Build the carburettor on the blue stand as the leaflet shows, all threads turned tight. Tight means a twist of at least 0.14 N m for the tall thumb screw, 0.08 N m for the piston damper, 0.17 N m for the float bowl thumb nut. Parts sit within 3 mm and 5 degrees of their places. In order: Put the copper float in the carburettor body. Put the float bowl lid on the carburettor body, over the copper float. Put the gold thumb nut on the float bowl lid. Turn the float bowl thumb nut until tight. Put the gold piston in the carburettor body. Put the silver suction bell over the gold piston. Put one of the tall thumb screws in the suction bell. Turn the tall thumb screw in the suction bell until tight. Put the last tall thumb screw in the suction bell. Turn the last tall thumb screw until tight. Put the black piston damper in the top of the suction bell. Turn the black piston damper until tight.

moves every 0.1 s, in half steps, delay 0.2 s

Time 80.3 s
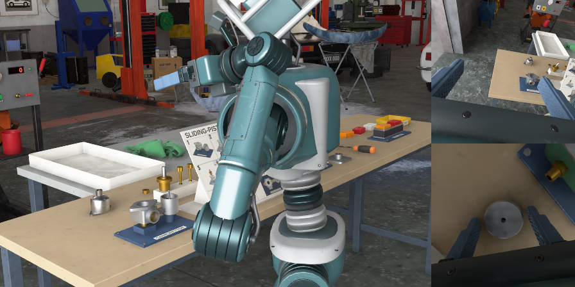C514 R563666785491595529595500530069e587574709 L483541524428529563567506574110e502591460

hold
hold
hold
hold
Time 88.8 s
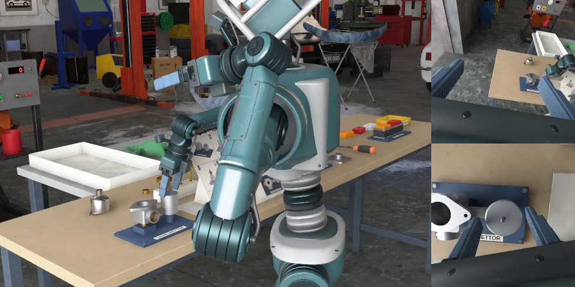C514 R460640664472595515546500589064e523586713 L483541524428529563567506574110e502591460

R488408510500482502500
R488404514500478502500
R486406512500478502500
R486414512500480502500
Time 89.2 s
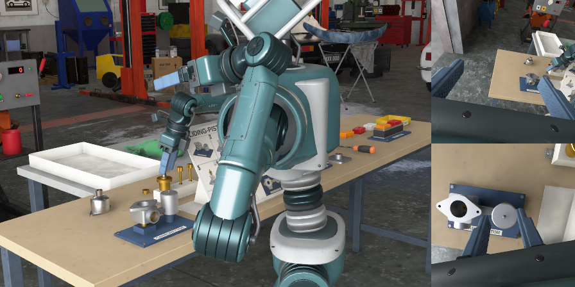C514 R458621666469594511534500594039e524579715 L483541524428529563567506574110e502591460

R488428512500484502500
R492446510500490502500
R494462508502494502500
R496478504
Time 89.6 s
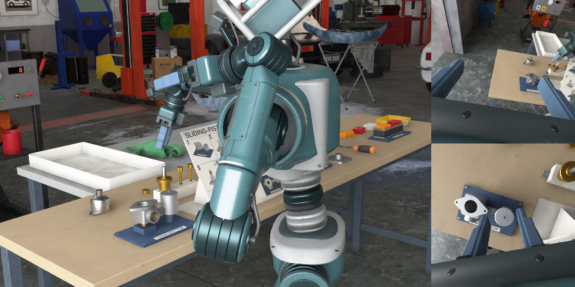C514 R456604668467594507523500597039e524574716 L483541524428529563567506574110e502591460

hold
R500498500
hold
hold
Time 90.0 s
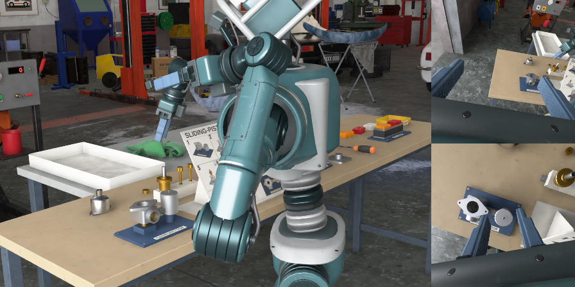C514 R455601668466594508522500598039e523573716 L483541524428529563567506574110e502591460

B500499501
B499495503
B498490507
B497485511
B496480514
B495475517
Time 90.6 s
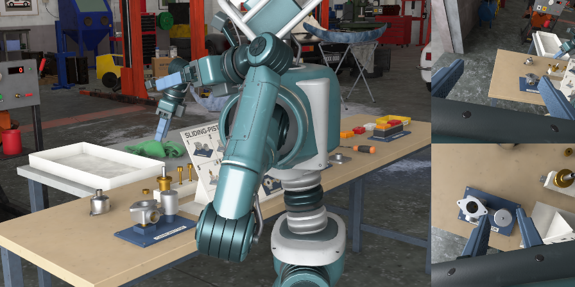C514 R455601670466594507520500598039e522573719 L485541525427529562566506575110e506591463

B495472519
R500500502 B494469521
B494467523
B494465525
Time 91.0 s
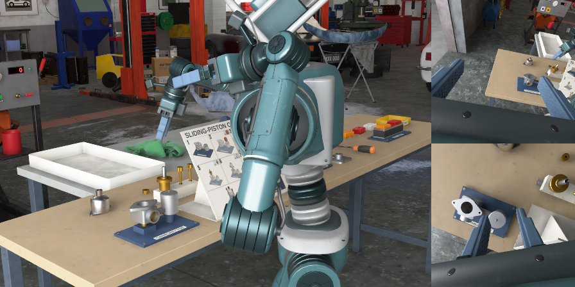C514 R455601675465594506515500599039e519573729 L492541533423529558561506579110e518591472

B493464525
B493464525
B494465525
B494466524
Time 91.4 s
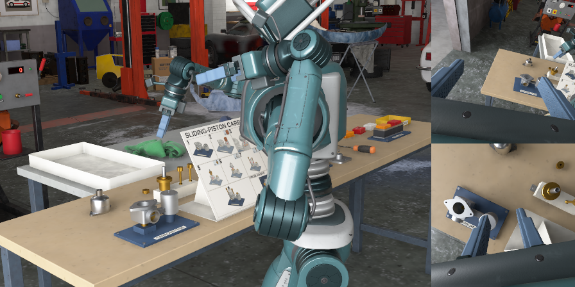C514 R454601683465594503507500600039e514573741 L502541543419529552555506583110e533591485

B494468522
B495471520
B495474518
B496479515
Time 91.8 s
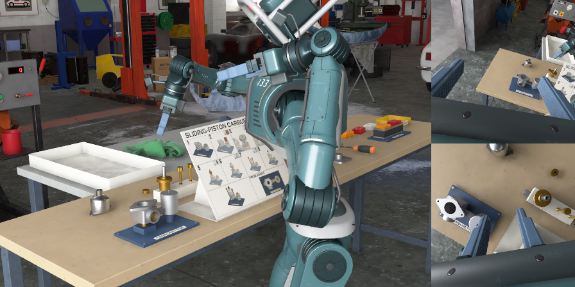C514 R453601690465594500500500600039e509573752 L511541554416529546549506587110e545591498

B497484511
B498488508
B498493505
hold
